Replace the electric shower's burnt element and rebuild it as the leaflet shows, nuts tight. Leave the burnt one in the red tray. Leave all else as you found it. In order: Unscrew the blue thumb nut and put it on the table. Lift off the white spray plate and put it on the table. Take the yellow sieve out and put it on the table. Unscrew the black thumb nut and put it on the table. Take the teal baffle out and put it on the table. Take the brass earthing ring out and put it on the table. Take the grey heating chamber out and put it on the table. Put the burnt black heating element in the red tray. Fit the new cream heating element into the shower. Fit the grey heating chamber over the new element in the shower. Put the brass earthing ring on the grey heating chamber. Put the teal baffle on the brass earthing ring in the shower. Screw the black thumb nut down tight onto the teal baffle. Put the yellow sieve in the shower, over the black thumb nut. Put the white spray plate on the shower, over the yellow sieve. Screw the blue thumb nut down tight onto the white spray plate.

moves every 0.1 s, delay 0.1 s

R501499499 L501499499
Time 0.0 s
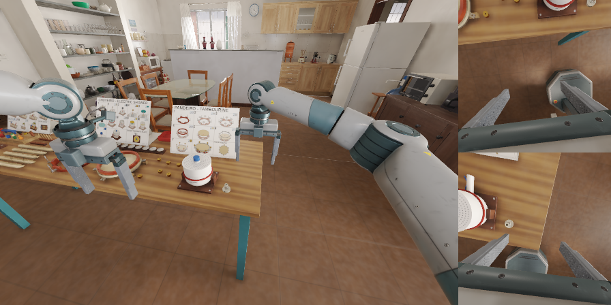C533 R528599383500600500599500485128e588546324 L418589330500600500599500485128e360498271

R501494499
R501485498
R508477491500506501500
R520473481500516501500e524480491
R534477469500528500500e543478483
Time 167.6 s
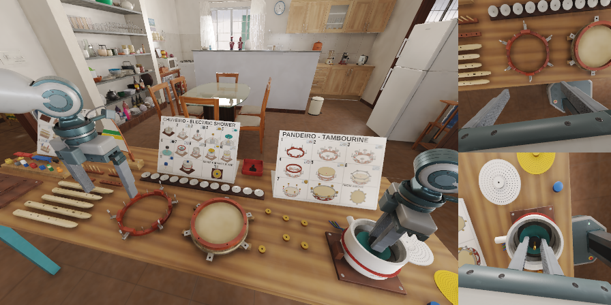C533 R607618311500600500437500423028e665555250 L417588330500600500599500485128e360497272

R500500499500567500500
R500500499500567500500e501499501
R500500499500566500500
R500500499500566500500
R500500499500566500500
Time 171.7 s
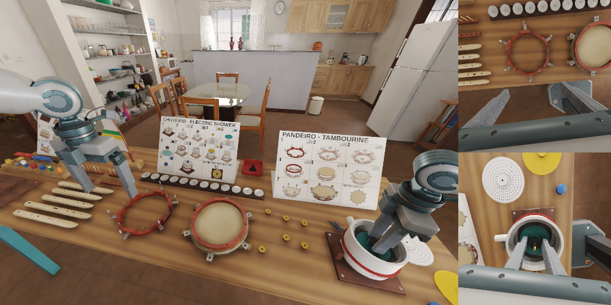C533 R607619311500600500488500401036e665556250 L417588330500600500599500485128e360497272

R499499499500434500500
R499500499500434500500
R500499499500434500500e500499501
R500499499500434500500 Le500503502
R500499499500435500500
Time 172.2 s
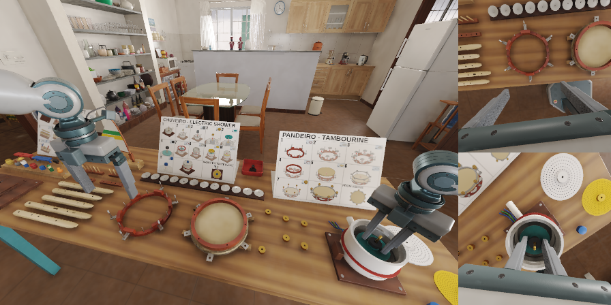C533 R607619311500600500569500428036e665556249 L417588330500600500599500485128e360497272

R500499499500435500500
R500499499500435500500e500499502
R500499499500434500500
R500499499500434500500
R500499499500446500500
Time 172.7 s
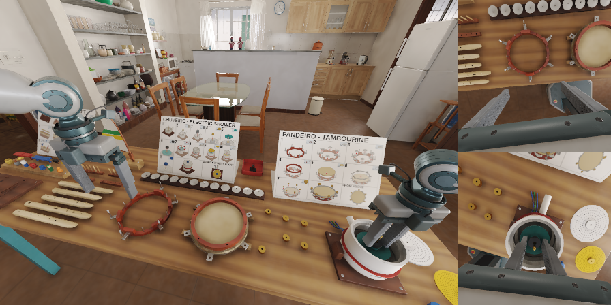C533 R607618311500600500597500526036e665556249 L417588330500600500599500485128e359498272

R500499499500467500500
hold
hold
R500500499501499500463
hold
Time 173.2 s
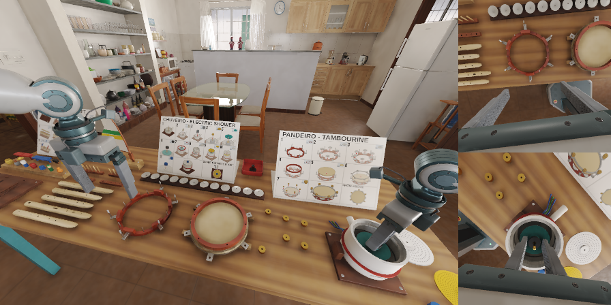C533 R607618311500600500589500545029e665556249 L417588330500600500599500485128e359498272

hold
hold
R500499499500512500500
R500499499500533500500e500498502
R500500499500551500500
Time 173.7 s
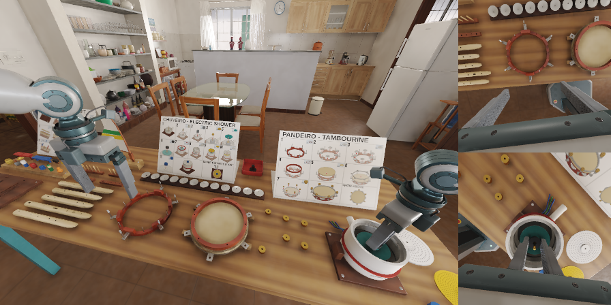C533 R607618311500600500595500532029e665556249 L417588330500600500599500485128e359498272

R500500499500561500500
R500500499499565500500
R500500499499566500500e500498503
R500500499500566500500
R500500499500566500500
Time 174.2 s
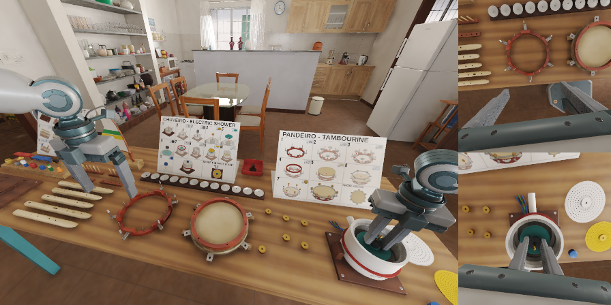C533 R607618311500600500581500442029e665556249 L417588330500600500599500485128e360498272

R500500499500566500500
R500500499500565500500
R500500499500565500500e500498502
R500500499500566500500
R500500499500566500500
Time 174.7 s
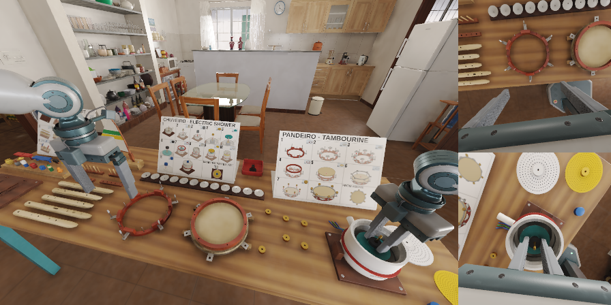C533 R607619311500600500497500400028e665556249 L417588330500600500599500485128e359498272

R500500499500566500500
R500500499500566500500
R500500499500566501500e500498501
R500500499500566501500
R500500499500566501500
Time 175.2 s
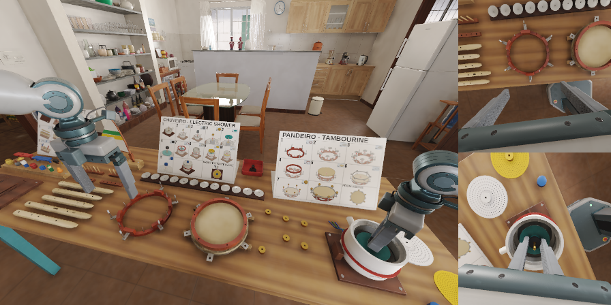C533 R607619311500600500410500456028e665556250 L417588330500600500599500485128e359498272

R500500499500566501500
R500500499500565501500
R500500499500565501500e500498501
R500500499500566501500
R500500499500566501500
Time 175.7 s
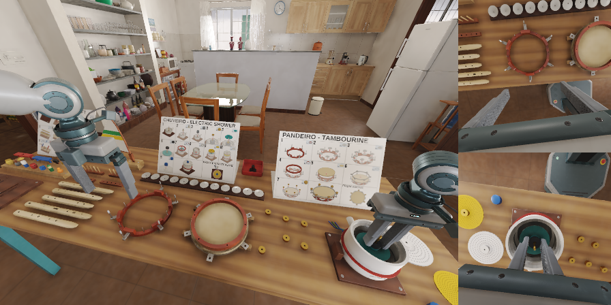C533 R607619311500600500413500550028e665556250 L417589330500600500599500485128e359498272

R500500499500566500500
R500500499500566500500
R500499499500566500500e500498501 Le501500501
R500499499500566500500
R500499499500566500500
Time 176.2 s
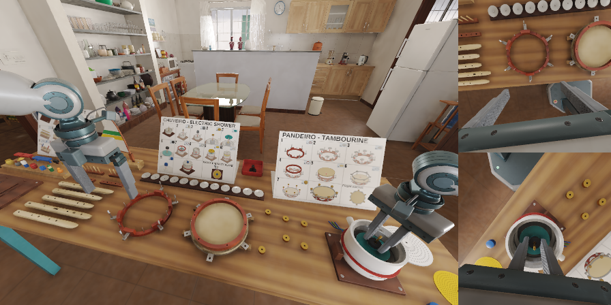C533 R607619311500600500484500599028e665556250 L417588330500600500599500485128e359498272

R500499499500554500500
R500499499500533500500
hold
hold
hold
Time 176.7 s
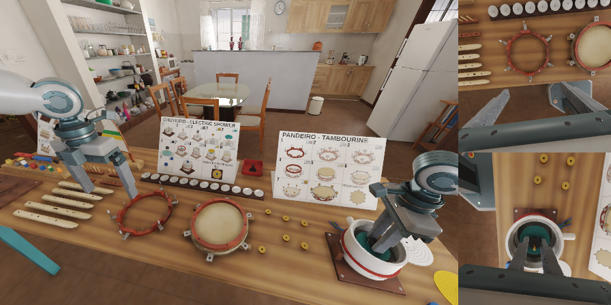C533 R607619311500600500532500595028e665556249 L417588330500600500599500485128e359498272

hold
R500499499500500500510
R500499499500500500508
R500499499500496500500
R500500499500478500500
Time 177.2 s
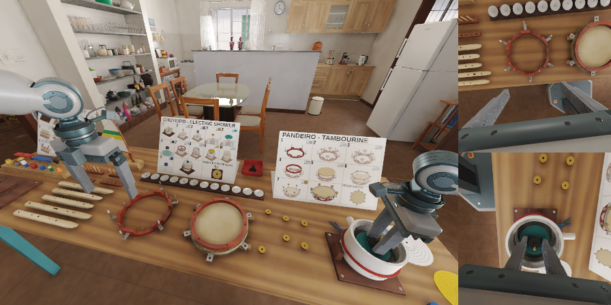C533 R607619311500600500531500595036e665556249 L417588330500600500599500485128e359498272

R499500499500458500500e500498501 Le501500501
R499500499500443500500
R499499499500437500500
R500498499500435500500
R500499499500434500500
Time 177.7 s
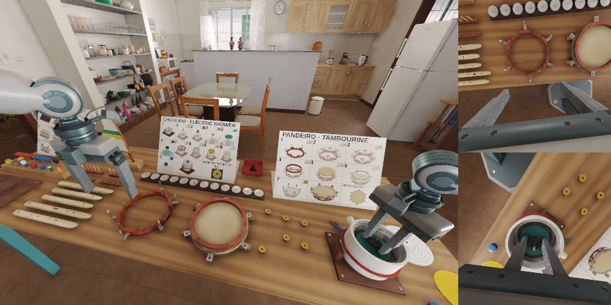C533 R607619311500600500456500590037e665556250 L417588330500600500599500485128e360498272

R500499500501434500500e501499500
R500500499501434500500
R500499499500434500500
R500499499500434500500
R500499499500434500500
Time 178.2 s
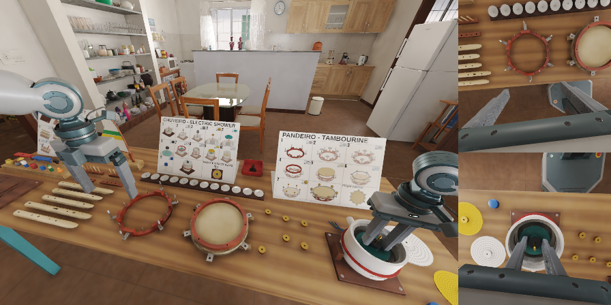C533 R607619311500600500400500502037e665556250 L417588330500600500599500485128e360498272

R500500499500434500500e500499501 Le501500501
R500499499500435500500
R500499499500435500500
R500499499500435500500
R500499499500434500500
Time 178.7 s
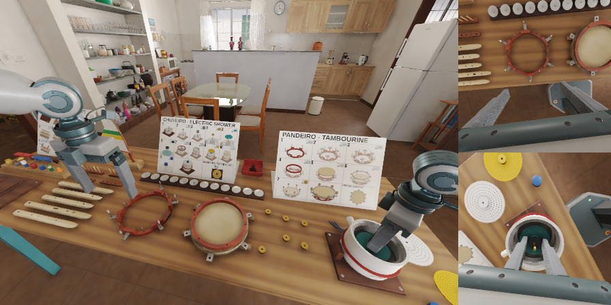C533 R607619311500600500434500425037e665556249 L417588330500600500599500485128e360497272

R500499499500434500500e500499502
R499499499500434500500
R499499499500434500500
R499500499500434500500
R500500499500434500500
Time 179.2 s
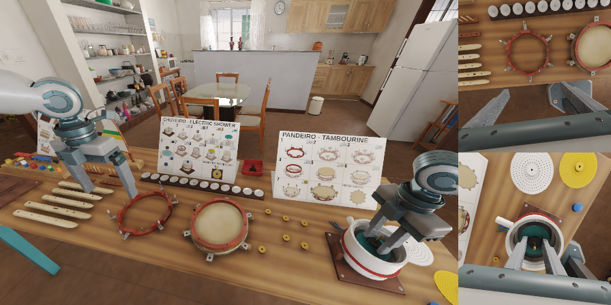C533 R607619311500600500527500404037e665556249 L417588330500600500599500485128e360497272

R500499499500435500500e500499502
R500499499500435500500
R500499499500434500500
R500499499500434500500
R500499499500434500500e500499502
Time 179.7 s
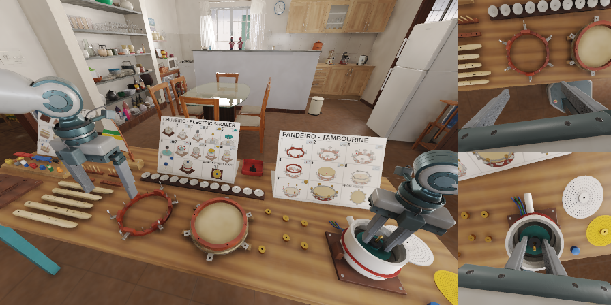C533 R607619311500600500598500478037e665556249 L417588330500600500599500485128e360497272

R500499500500435500500
R500499500501438500500
R500499499501456500500
hold
R500499499500492500500
